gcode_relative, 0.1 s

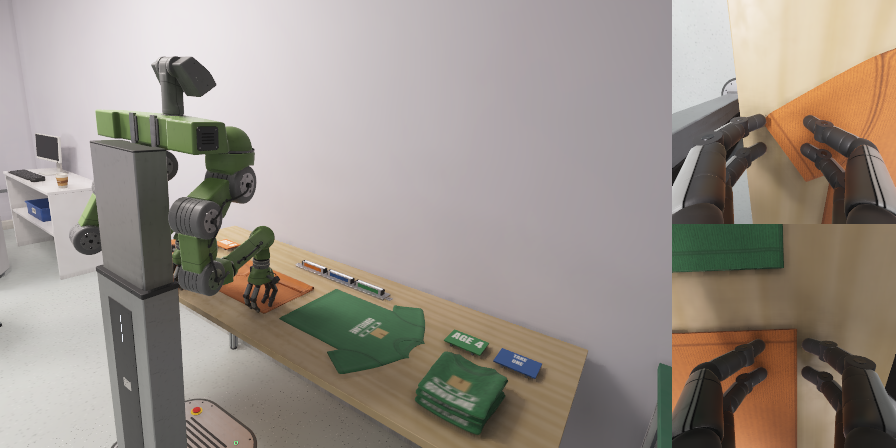R 242 -153 21, 0 0 -100, -100 2 0, 40, tips 18 -28 146, 18 28 146, -18 28 146, -18 -28 146. L 155 181 23, 0 0 -100, 100 -2 0, 40, tips 19 28 146, 18 -28 146, -18 -28 147, -18 28 147. Base. Camera -661 -1125 733, 77 57 -29, 60 -79 6

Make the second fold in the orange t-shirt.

T1 G91 G1 X0.4 Y0.1 Z-2.1 A0.0 B0.0 C0.0 S40.2
T2 G91 G1 X0.0 Y0.4 Z-2.1 A0.0 B0.0 C0.0 S40.0
